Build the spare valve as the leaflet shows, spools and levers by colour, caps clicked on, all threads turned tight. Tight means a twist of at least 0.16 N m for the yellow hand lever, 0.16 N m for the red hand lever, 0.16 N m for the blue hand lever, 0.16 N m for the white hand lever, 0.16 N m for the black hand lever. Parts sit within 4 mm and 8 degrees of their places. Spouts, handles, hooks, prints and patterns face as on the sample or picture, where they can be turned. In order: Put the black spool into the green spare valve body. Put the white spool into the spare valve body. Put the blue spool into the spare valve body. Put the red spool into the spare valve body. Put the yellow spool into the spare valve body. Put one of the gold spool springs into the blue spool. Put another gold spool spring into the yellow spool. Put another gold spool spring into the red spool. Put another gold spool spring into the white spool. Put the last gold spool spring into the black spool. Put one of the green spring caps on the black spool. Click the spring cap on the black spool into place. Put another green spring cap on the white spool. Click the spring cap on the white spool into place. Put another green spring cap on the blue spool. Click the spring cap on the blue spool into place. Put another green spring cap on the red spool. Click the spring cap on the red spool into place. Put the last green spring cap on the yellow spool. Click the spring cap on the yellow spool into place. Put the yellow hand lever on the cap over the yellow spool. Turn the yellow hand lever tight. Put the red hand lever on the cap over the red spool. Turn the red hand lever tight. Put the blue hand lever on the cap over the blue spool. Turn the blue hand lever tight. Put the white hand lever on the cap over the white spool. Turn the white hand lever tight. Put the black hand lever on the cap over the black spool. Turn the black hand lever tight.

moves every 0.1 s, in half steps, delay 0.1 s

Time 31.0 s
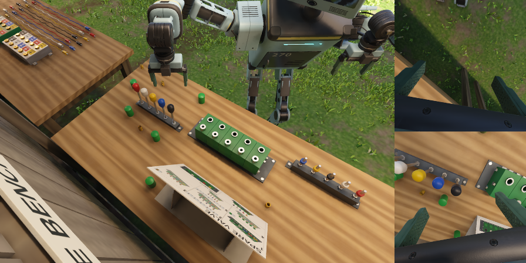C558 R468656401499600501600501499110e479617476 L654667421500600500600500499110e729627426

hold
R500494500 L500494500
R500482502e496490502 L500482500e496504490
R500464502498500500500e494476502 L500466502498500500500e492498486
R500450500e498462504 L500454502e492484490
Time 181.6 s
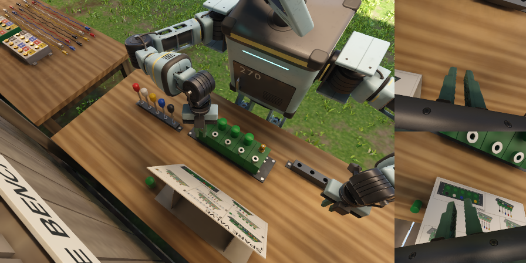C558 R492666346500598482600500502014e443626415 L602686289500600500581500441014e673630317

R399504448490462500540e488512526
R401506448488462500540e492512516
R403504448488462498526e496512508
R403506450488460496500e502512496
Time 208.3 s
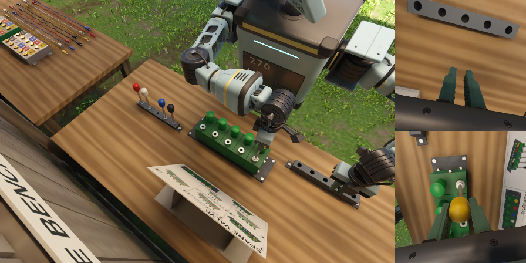C558 R551669339500600499453499412030e494626391 L613686303500600500580500441014e684630330

R498502500500386500500e500498500
R502500500498386500500
R502500500498386500500
R502500500500384500500
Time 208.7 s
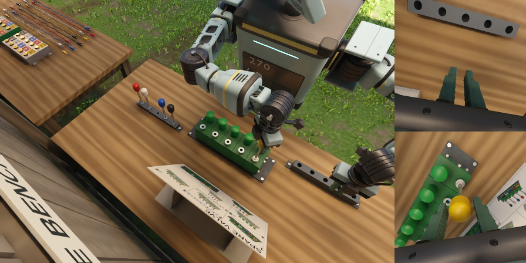C558 R550670339500600499538499408042e495626391 L613686303500600500580500441014e684630330

R500500500498384500500e500496500
R500500500498384500500
R500500500498384500500
R500502500498384500500
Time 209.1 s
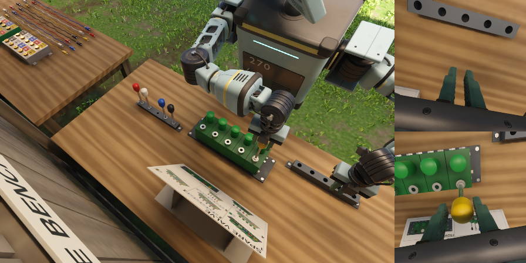C558 R550669339500600499592500460042e495626391 L613686303500600500580500441014e684630330

R500500500498384500500e500496500
R500500500500384500500
R500500500498384500500
R502502500498386500500e500498500
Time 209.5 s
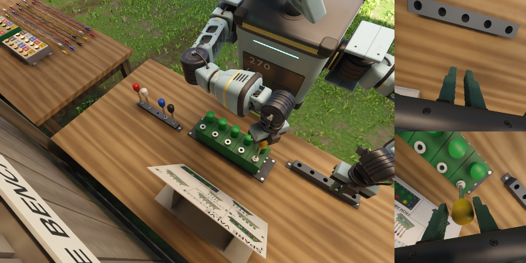C558 R550670339500600500584500554042e495626391 L613686303500600500580500441014e684630330

R500500498498386500500
R500500500498386500500
R500500500498384500500
R500500500498384500500e500496500
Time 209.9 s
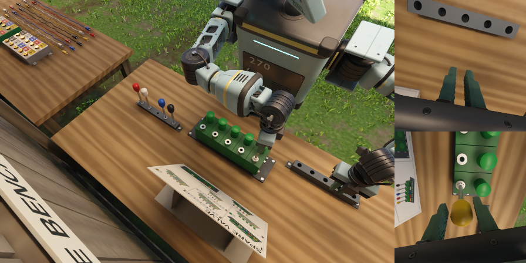C558 R550670339500600500513500599042e495626391 L613686303500600500580500441014e684630330

R500500500498386500500
R500500500498386500500
R500500500498386500500
R502500498498384500500e502496500
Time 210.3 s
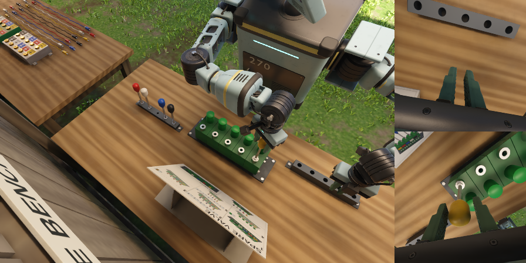C558 R550670339500600500433500574042e495626391 L613686303500600500580500441014e684630330

R502500500498384500500
R500500500498402500460
R500502500500480500460
R500500500502566500465e500496500
